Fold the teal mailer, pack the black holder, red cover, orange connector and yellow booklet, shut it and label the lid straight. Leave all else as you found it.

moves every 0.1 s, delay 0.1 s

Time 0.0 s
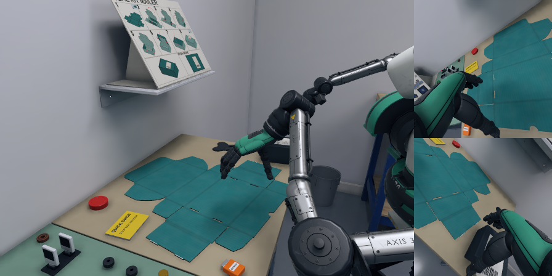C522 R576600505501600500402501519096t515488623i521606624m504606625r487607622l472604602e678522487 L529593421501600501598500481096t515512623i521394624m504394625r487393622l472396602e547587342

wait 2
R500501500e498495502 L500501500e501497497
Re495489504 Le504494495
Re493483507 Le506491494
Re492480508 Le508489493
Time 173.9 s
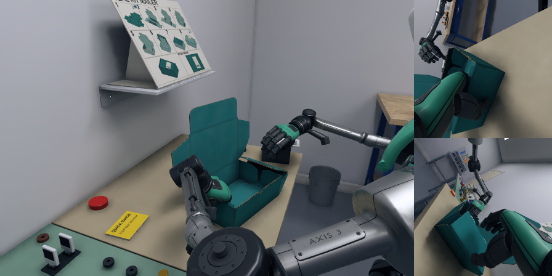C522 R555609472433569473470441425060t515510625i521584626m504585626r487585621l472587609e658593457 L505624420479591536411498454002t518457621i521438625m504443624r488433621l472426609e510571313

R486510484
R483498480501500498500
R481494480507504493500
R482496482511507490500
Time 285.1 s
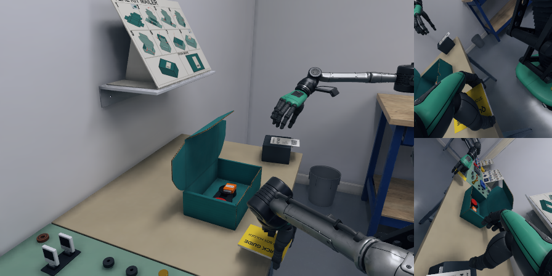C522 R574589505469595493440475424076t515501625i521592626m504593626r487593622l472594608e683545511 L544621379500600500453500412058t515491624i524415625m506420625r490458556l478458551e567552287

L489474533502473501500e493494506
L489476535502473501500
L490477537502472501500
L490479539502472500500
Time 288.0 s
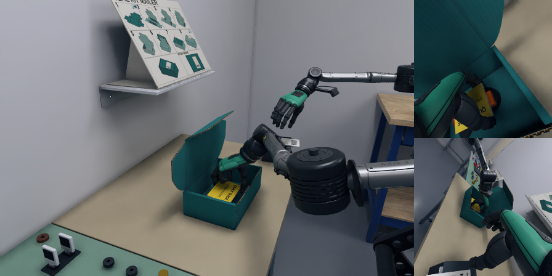C522 R574589505469595493440475424076t515501625i521592626m504593626r487593622l472594608e683545511 L521623454499600500593501462061t515493624i524414625m506420624r490458556l478458551e549562358

Lt500502500i500497500m500496500r500499500
L500501500t500508500i500493500m500486501r500500503l501502502
Lt500512500i500488501m500477501r500501503l501502505
Lt500509500i500491500m500476500r500501507l500501504
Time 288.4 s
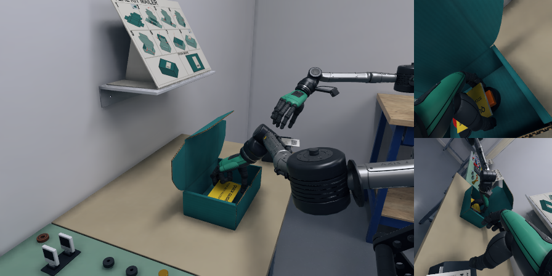C522 R574589505469595493440475424076t515501625i521592626m504593626r487593622l472594608e683545511 L521623454499600500593501462069t515497625i524410625m506416624r490458557l478459551e549562358

Li500496500m500491500l500501503
L500498500m500502500r500500503l500500502
L500493500r500500502
L500473500m500504500r500500502l500500502
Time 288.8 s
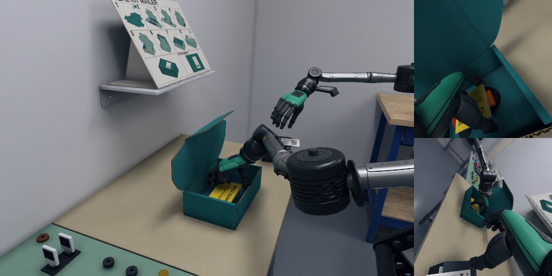C522 R574589505469595493440475424076t515501625i521592626m504593626r487593622l472594608e683545511 L521624454500600500593500462092t515506624i524401625m506397625r490460563l478461556e549562359

L501453498500501500500r500500502
L500447486501506502500r500500502l501500502e490476478
L500455472501512503500
L497469455502519505500l501500501
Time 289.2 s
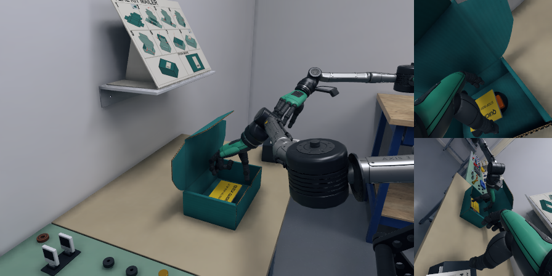C522 R574589505469595493440474424076t515501625i521592626m504593626r487593622l472594608e683545511 L521607450498600501591502458090t515506624i524401625m506401625r490460566l479461558e545554350

L495480443502525507500l500500501
L491486436503528508500e508493413
L488487437503530508500e517490416
L486487438503530508500e525488423
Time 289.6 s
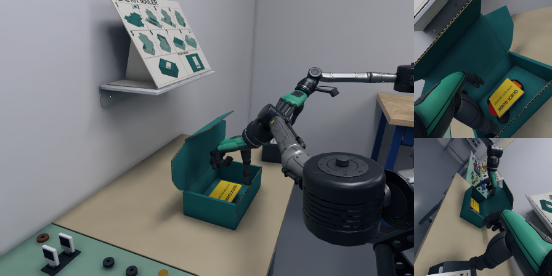C522 R574589505469595493440475424076t515501625i521592626m504593626r487593622l472594608e683545511 L519599432490599506574511434090t515506624i524401625m506401625r490460566l479461559e546552326

L486488438502530508500
L487488441502528507500
L488489445503526507500
L487489447503525506500
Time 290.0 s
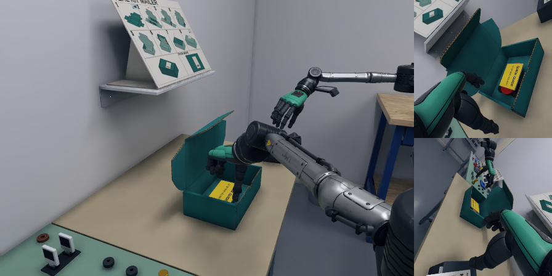C522 R574589505469595493440474424076t515501625i521592626m504593626r487593622l472594608e683545511 L513594408483597514540520410090t515506624i524401625m506401625r490460566l479461559e557548298

L486490447502525506500
L488491454502522506500
L493494472502513504500
hold
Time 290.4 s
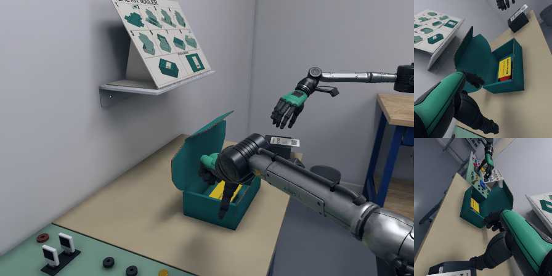C522 R574589505469595493440475424076t515501625i521592626m504593626r487593622l472594608e683545511 L508589388480595524506525403090t515506624i524401625m506401625r490460566l479461559e567547286

hold
hold
hold
Li500499500
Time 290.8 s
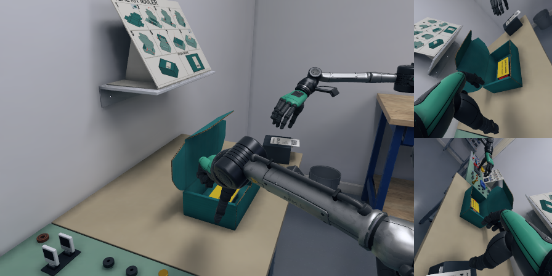C522 R574589505469595493440475424076t515501625i521592626m504593626r487593622l472594608e683545511 L508589385480595526502526404090t515506624i524401625m506401625r490460566l479461559e568547285

Lt500502500i499498500m499498501r500501505l501501502
Lt500504499i498496499m499496500r499495532l502504516
Lt500505499i498495499m498494500r497466553l498486542
Lt500504499i498496499r498443547l493452544
Lt500503499m499497500r499441520l492439525
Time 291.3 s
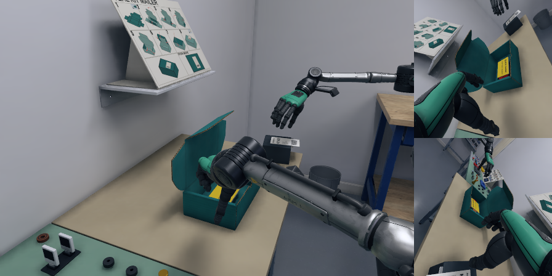C522 R574589505469595493440475424076t515501625i521592626m504593626r487593622l472594608e683545511 L508589385481595526502526404096t515509624i522396625m505397625r489454602l480463581e568547285

Ll495451500
Lr500485497l500480494
Rt500499500m500499500r500499500l500499500 Lt500496501i500501500m500501500r500499499l501500500
R492498501492505498500t500505500i500495500m500494500r500493500l500494502 L494498502505496493500t500489501i500506501m500506500r500507500l500510504
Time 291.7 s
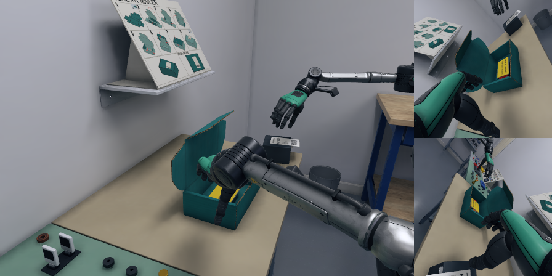C522 R574589505469595493440475424076t515501625i521592626m504593626r487593622l472594608e683545511 L508589385481595526502526404096t515512623i521394624m504394625r488394621l473401605e568547285

R480496501481512496500t500510500i500490500m500488500r500488500l500489501 L486496505511489484500t500484501i500511501m500512500r500512500l499511504
R471495502474517494500t500510500i500490500m500488500r500488500l500485501 L480495508515484477500t500486501i500514501m500512500r500512500l500512502
R468496502472519493500t500509500i500490500m500488500r500488500l500488500 L479495509517482475500t500487500i500512500m500512500r500512500l500509500
R469495502472519493500t500509500i500489500r500494500l500496500 L480495508517482475500t500487500i500511500m500512500r500512500l500506499
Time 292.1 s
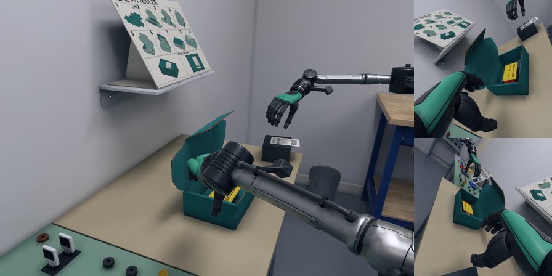C522 R568588504472593477429463440058t515509625i521583626m504582626r488582622l472581609e677547512 L504587387494593535520536409076t515497624i521406626m504405625r488406621l473415610e566548287

R471495501472519494500t500509500i500495500m500494500r500495500l500496500 L481495508517482476500t500488500i500511500m500512500r500512500l499507499
R472495501472519494500t500508500i500494500m500496500r500496500 L482495508517483477500t500490500i500512500m500512500r500512500l500503500e494504507
R471496501473519494500t501503499i500495499m500496499l500498500 L482497508517483476500t500493500i500512500m500512500r500510500l500504500
R471497501473519493500i500498500m500499500r500499500e488513499 L482496508516482476500t500498500i500501500m500501500r500504500l500499500
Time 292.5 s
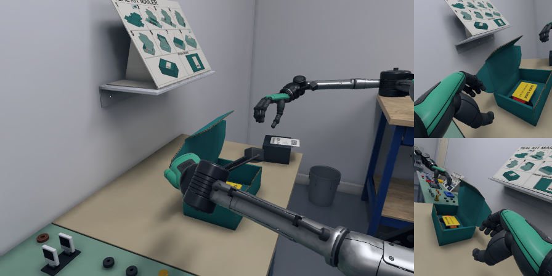C522 R554586504470579447412455483037t515521625i521573626m504572626r488573622l472574609e668551513 L496585392515579560558542430044t515481625i521423626m504422626r488424622l472424609e563551291

R471498501472519493500t500501500i500499500e489518498 L482498509516482476500t500502500i500501500m500501500l500499500e497514505
R472498501472520493500e491520497 L483497509516482476500t500501500i500502500m500501500r500501500l500501500e499518505
R472497500472520494500e491519497 L483497509517482476500t500493499i500507499m500505499e499519506
R472496499473519494500e491518496 L483495509517482476500t500497500i500503500m500503500e500516506
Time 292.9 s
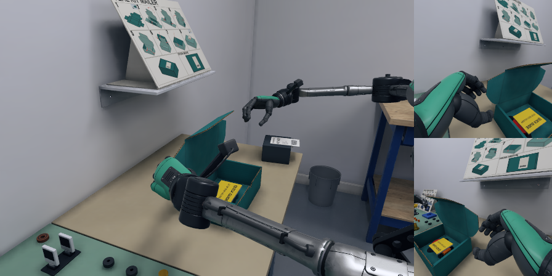C522 R542584503460558429409466524035t515522624i521571626m504572626r488572622l472574609e663558512 L488583397521556580585529457039t515481625i521427626m504426626r488427622l472425609e562557293

R472497498473519494500e490517496 L484497509517483476500t500496500i500502500e499515506
R472497498472519494500e490513496 L487497508515485479500t500501500i500499500m500501500e499509505
R473498498472519493500e489506498 L490498507512487483500e498504504
R480497498480514495500e491499500 L493497504507492489500
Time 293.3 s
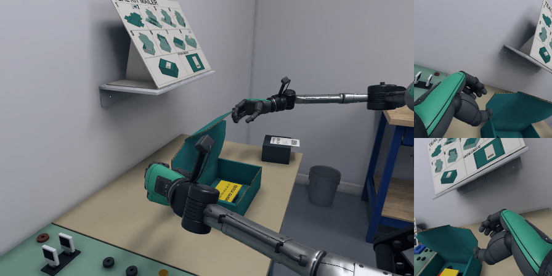C522 R531582503446537424416486553034t515522625i521571626m504572626r488572622l472574609e660563511 L483581400517533593597509479033t515476624i521430625m504428625r488428622l472426609e562561295

R491498499491507498500
L499499500501499499500
hold
hold
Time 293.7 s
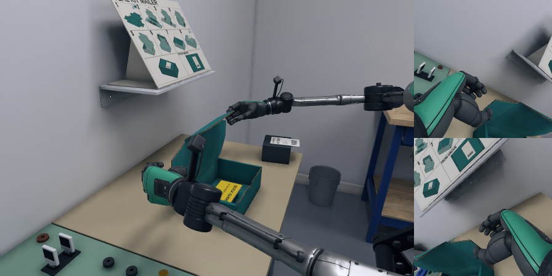C522 R526581503438526426423500564034t515522625i521571626m504572626r488572622l472574609e658563511 L480580401513526596599500487034t515477624i521429625m504428625r488428622l472426609e561561296

hold
R494503491t500502500i500498500m500498500r500499500l500499500 L501503510m500501500r500501500
R487507483500501500500t500503500r500496500l500496500 L502506521t500499500m499500500r500505500l500504500
R483509479t501512498i500493499m500496499 L503507527500501500500t500494499i500502500m500501500
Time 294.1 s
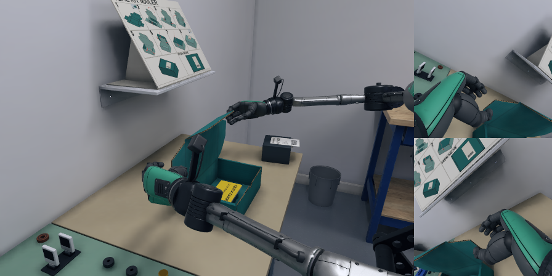C522 R525581502438526426423500564034t515522625i521570626m504571626r488572622l472574609e657563511 L481580403512526596599500487034t515477624i521429625m504429625r488428622l472426609e561561296

R484508481t500502500i500498500m500499500r500497500 L502507526t500499500i500501500m500502500r500501500l500501500
R487505485t501510498i500494499m500496499 L503507524t500498500m500501500r500501500l500501500
R491504488t499497501i500501500m500499500 L503505520t500493499i500504500m500502500
R496501494i500502500 L502503511t500501500i501500500m500500501
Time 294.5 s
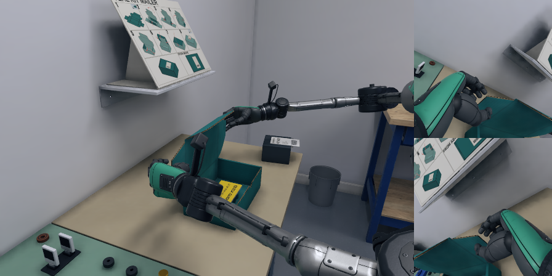C522 R519585494437526426424500565022t516530624i521566625m504568625r488568622l472570609e652564510 L482583413514526596599500486030t515475624i521430625m504430625r488431622l472429609e557562302

Lt500495499i500503499m500502499
Lt500503501i500501500m500502500
Lt500497500i500502500
R500500500 Lt501492498i500504499m500502499
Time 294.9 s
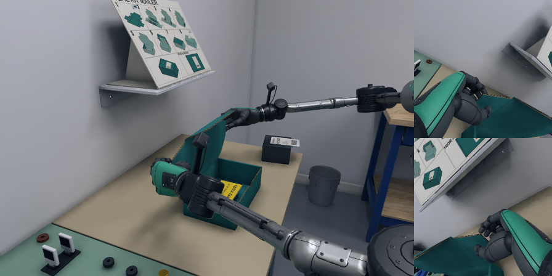C522 R518585492437526427424500565025t515527625i521567625m504567625r488568622l472570609e650564509 L482584416513526596599500486024t515471624i521433625m504432625r488432622l472430609e556562304

Lt500502500i500499500m500501500
Li500498501m500499500e501504501
Lm500499501e503509501
L501499501e503512502
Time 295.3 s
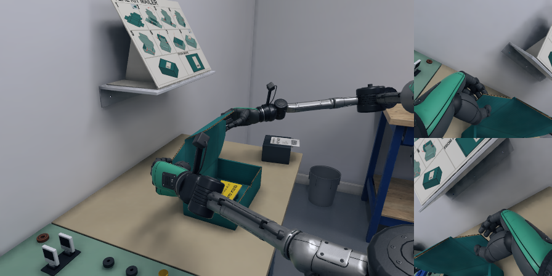C522 R518585492437526427424500565025t515527625i521567625m504567625r488568622l472570609e650564509 L482584416513526596599500486023t515471624i521433625m504433625r488432622l472430609e556562304

L501500501e504514502
Le504516503
Le505518504
Le506521505
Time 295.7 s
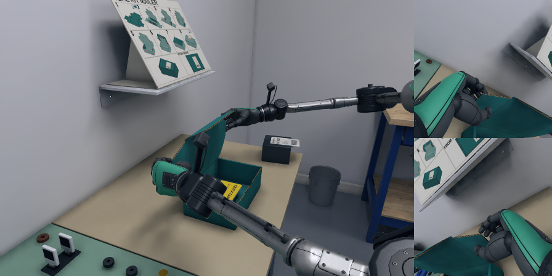C522 R518585492437526427424500565025t515527625i521567625m504567625r488568622l472570609e650564509 L482584416513526596599500486026t515474624i521432626m504432625r488432622l472430609e558568305

Le507522507
L501499501e508524509
Le508523510
hold
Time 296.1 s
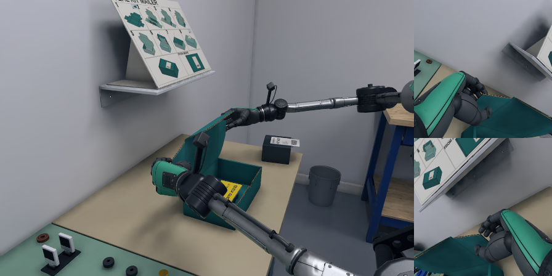C522 R518585492437526427424500565025t515527625i521567625m504567625r488568622l472570609e650564509 L482584416513526596599500486026t515474624i521432626m504433625r488432622l472430609e560577307

Re501508498 L500500500
Re501514496
Re501517494
Re501517494
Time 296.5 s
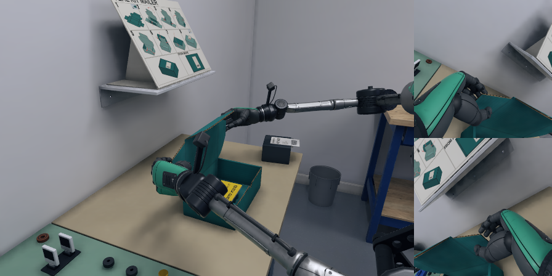C522 R518585492437526427424500565025t515527625i521567625m504567625r488568622l472570609e651566509 L482584416513526596599500487026t515474624i521432626m504433625r488432622l472430609e562580309

Re500518492
Re500520491
Re499522489
Rt500504500i500498500m500498500r500497500l500497500e498523489 Lt500498501i500504500m500503500r500503500l500503500
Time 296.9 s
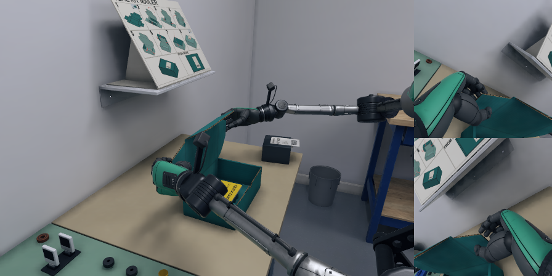C522 R518585492437526427424500565025t515527625i521567625m504567625r488568622l472570609e651576504 L482584416513526596599500487026t515474624i521432626m504433625r488432622l472430609e562580309

Rt500506500i500496500m500495500r500495500l500495500 L500500499t500496501i500506500m500505500r500505500l500505500
R500500499t500506500i500496500r500495500l500495500 Lt500495500i500506500m500505500l500505500
Rt500505500i500496500m500495500r500495500l500494500 Lt500494500i500506500m500506500r500505500l500506500
R500500498t500505500i500495500m500495500r500495500l500494500 Lt500495500i500506500m500506500r500505500l500506500
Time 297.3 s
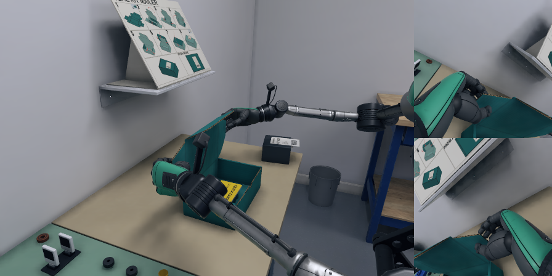C522 R517585492437526427424500565017t515532625i521564625m504563625r488564622l472566609e650579503 L482584416513526596599500487018t515470625i521438626m504437626r488437622l472434610e562580309

Rt500505500m500495500r500495500l501494500 L500500499t500495500i500506500m500506500r500505500l500506500
Rt500505500i500495500m500495500r500495500l501494500 Lt500495500i500507500m500506500r500505500l501506500
Rt500505500i500495500m500495500r500494500l500494500 Lt500495500i500507500m500506500r500505500l501506500
Rt500506500i500495500m500495500r500499500l500495500 Lt500495499m500505499r500505500l500505500
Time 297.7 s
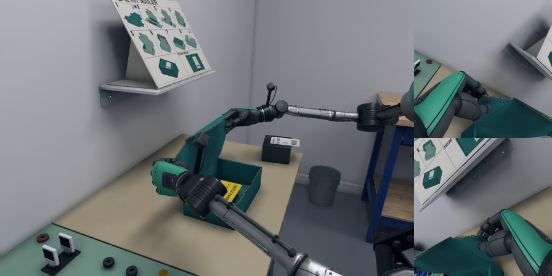C522 R517585492437526427424500565004t515538625i521558625m504557625r487558622l473557609e650579503 L482584416513526596599500487003t515463625i521446626m504445626r488443622l472443610e562580309

Rt500501499i500495500m500495500 Lt500495498i500505498m500502499r500501499l500506500
Ri500495500m500500499 Lt501484494i499508497m500503498r500502499l500506500
R502501498500505499500t501513495i500496498m501496498r500497499l500497500e505495503 L503500500500496500500t503473488i499512494m500505497r500503498e502498495
R504501497500510499500t503525491i499492496m501494497r500496499l500498500 L506500500500491500500t504469486i498513494m501506497e506500492
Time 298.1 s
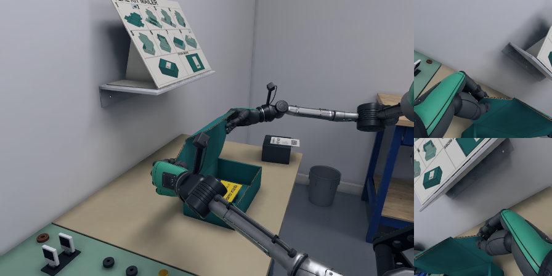C522 R518585492437526427424500565001t515538625i521553626m504554626r487557622l473553609e650579503 L482584416513526596599500487000t515464625i521450625m504448625r488445621l472449610e562580309

R507500494500511500500t504531486i499488493m501492496r501495498 L509500500500488501500r500502499e511512496
R507501493500511500500t503529487i499487494m500491496r501494498e510524488 L509500500500488501500t503472487e518528506
R506501494499513500500i499486493m500490495 L508501500500487500500i502516493
R507502493499515500500 L511502501500485499500m500507496
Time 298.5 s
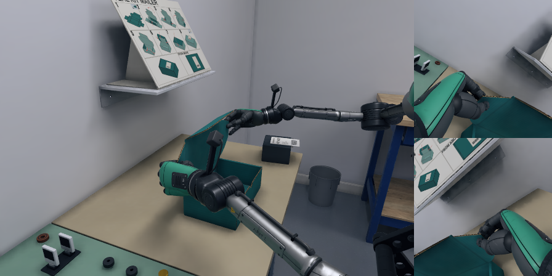C522 R519585490428527436433499575000t515542624i521554625m504555626r487557622l472551609e655581503 L484584415499526597600501500000t514460624i517448626m505447625r487445621l472451610e566585307

R509502489499518500500r501494497 L516502502500483499500
R511503485499520500500 L522503504501481500500
R511504482499520500500 L525503508501481500500
R509505478499520499500 L525503512501481499500t505475489i503518492r501504499
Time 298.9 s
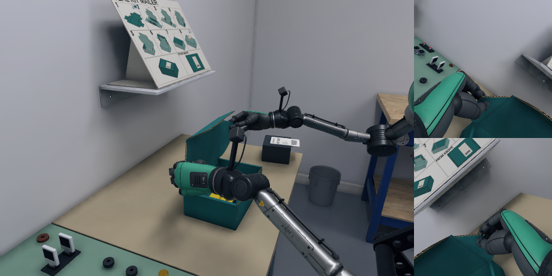C522 R523585487415526454453499588000t515542624i521554625m503555626r488557622l472551609e656599487 L489584415477526594597501523000t514460623i517448626m504447625r487445621l472451610e578601317

R506505474499519499500 L524503516500481499500e534525546
R502505472499519499500t503526488m501490495r500496498e485522446 L522503521500481499500e526516543
R496505471499519499500e481513455 L520503525500481499500t503474488i502518492m500505498e517509541
R492506472499519499500t502527487r500499500e477506465 L518504525501484500500e511505532
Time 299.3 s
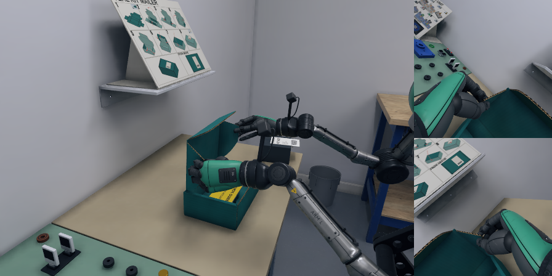C522 R526585479406526479478499597000t516542624i521554625m504554625r488554621l472551609e653611465 L497584418453526584587501549000t516461624i517447626m504448624r488449620l472451610e592612334

R490506473499517500500e477502474 L517506521502489501500e506502518
R495510476499509502500e491502486 L517510513504497502500t501475488i500518492m500507497e503501496
R504515481499500505500e512504496 L518516505505504503500e505502478
R512520485499493506500t501527487r500499500e529505504 L518521500505509503500e511502468
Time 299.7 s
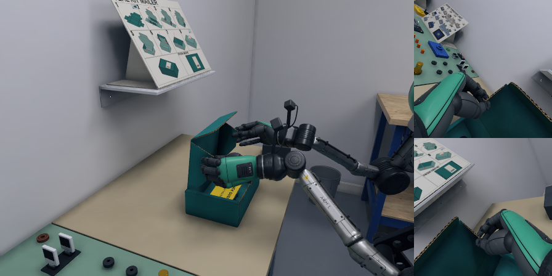C522 R525586471403524502502499600001t517541625i522557625m504557626r488553621l472551609e646613455 L503586423437522574576501565000t517460624i520445627m504445626r488449620l472451610e595613341

R514523488499489506500 L518525498505512503500
R512525490499487505500 L515527499505513502500
R510527492498487506500i498481493m501486493r500499500 L513530499505513502500m501511495r500502499
R508526493498489505500 L511528500504509501500t504474488r500502499
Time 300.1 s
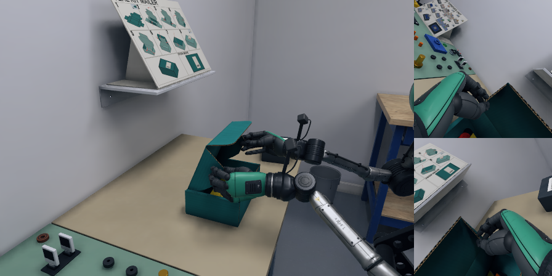C522 R532592468401514495494499600004t515540625i522559626m503558627r488553621l472551609e659615456 L509592420442512581582502558002t514461624i520444627m503443627r488448621l472451610e601614329

R506525494498493504500 L508524501503502500500
R504519496499501502500e509502490 L504516501502496498500
R502513498499509499500i498479492m502485493r500499500e498503486 L502511500501492498500e507503510
R500509499499510498500l495500500e494502490 L500507499500493498500e499501505
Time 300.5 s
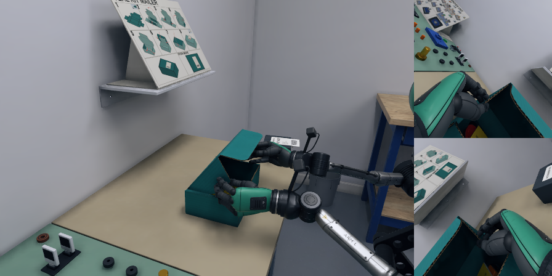C522 R536599467401505490490499599003t514540625i522558626m503558627r488552621l475551609e667615454 L512599418442505581582502558003t512462624i521445627m503443627r488447621l472451610e610615329

R499507498499505498500 L499505500
Rt504527488i497481492r500499499l491501501
Lm501508496r500500501l498500500
Rt504526488r500499500l489502501
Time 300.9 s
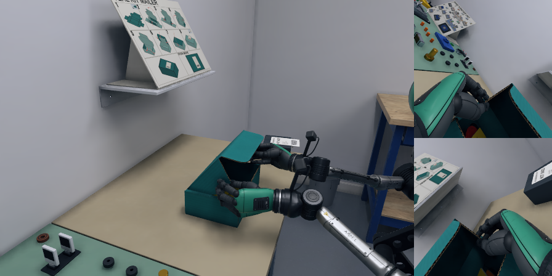C522 R536600468400506500500499600000t515541624i524556626m504556626r488550620l478551609e665616451 L512599418436505577577501564001t514461624i520446626m504445626r488449620l474451610e610616331

Lt504481492i500513495m501506497r499500500
R498506498500499499500t504526488l487502501 Lt501494498i500504499m500502499r500500499l499500500
R499506499r500499500l486503501 Lt500501500i499499500m499499500l500499500
Lt499501500i499499500m499498500r501498500
R500506500500500500500t505526488i495481491m501487493l484503501 Lt499502500i499499500m500498500r500497500l499498500
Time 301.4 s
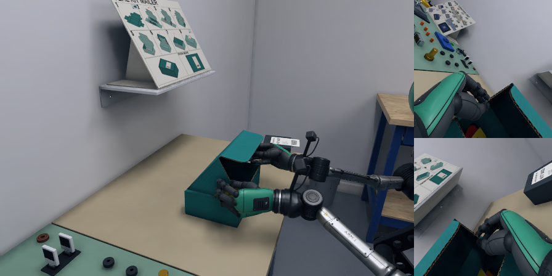C522 R536600468400506501500499600000t516541624i525556626m504556626r488550620l478551608e665616451 L512600418437505577577501563003t514462624i521445627m504445626r488449620l474451610e610616330

L499501501t499502500i500498500m500497500r500497500l499498500
L499499500t500506500i500492499m500493500r500493500l496490501
Rr500499500l483504502 L500496500t501511500i500486498m500489499r500490501l497478500
L501493499t501516500i500483498m500487499r500487501l498478500
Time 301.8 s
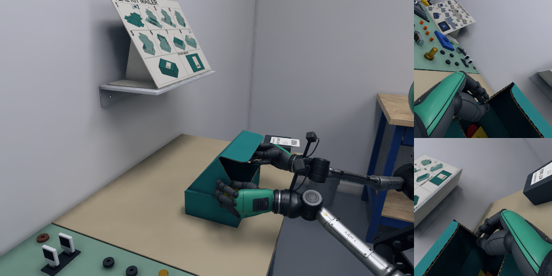C522 R537600468400505502501498600000t516541624i524556626m504555626r488549620l478551608e665616451 L512600418437506578578500563010t513466624i520441626m503440626r488444620l474447610e610616330

L505493498t501518500i500484499m501486499r500485501l501482500
L509495496t501514500i500488500m501487500r500483501l500485499
R499506499499499499500 L516497493t500507500
L520498490t500503500r499493500
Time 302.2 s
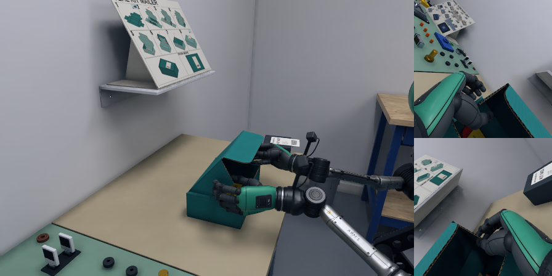C522 R537600468400505501501498600000t516542624i524555625m504555626r488548620l475554609e665616451 L514597417437506578578500563048t515485624i520421625m504423625r488426622l473421610e611616329

L519497483i501500500
L514496476499501500500e511494472
Rt505526489r500499500l485500500 L505493467496504499500r500499500e501488459
L499490465493507498500e489482450
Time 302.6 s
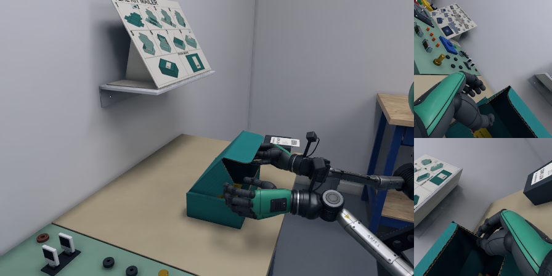C522 R537600468400505501501498600000t516542624i524555625m504555626r488548620l475554609e665616451 L522596409438508578579501562054t515488624i521419625m504419625r487419622l473416609e617613317

L497487478488512498500
L498487495483517498500
L498485504481519498500
L499484505480518498500
